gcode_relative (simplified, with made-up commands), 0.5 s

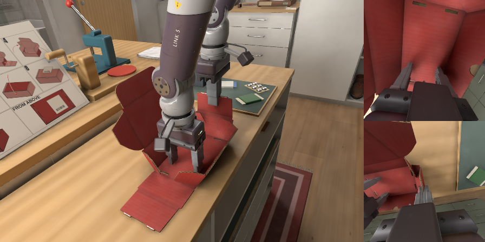R 452 -113 106, 1 -4 -100, 0 -100 4, 2. L 450 54 16, 0 -7 -100, -100 0 0, 60. Base. Camera 206 411 407, 48 -70 -53, -85 -52 -7

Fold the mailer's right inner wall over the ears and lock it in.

T1 G91 G1 X0.4 Y31.4 Z5.3 A-0.9 B0.0 C0.0 S0.0
T2 G91 G1 X0.7 Y-0.2 Z0.2 A0.0 B0.0 C0.0 S60.0
